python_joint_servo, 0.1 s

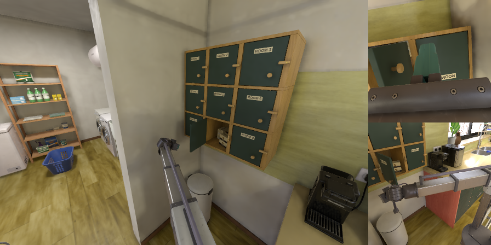R joints 22 187 187 -54 -61 71, 802 -439 1126, 18 -84 -51, 98 21 0, 0. Torso joints 750. Base. Camera 28 112 1673, 74 -59 -33, -63 -78 0
arm.servo_j([0.378, 0.187, 0.187, -0.947, -1.072, 1.240])
arm.gripper.move(0.000)
torso.move(0.750)
base.move(0.000, 0.000, 0.000)

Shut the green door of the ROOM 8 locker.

arm.servo_j([0.379, 0.191, 0.191, -1.138, -1.107, 1.365])
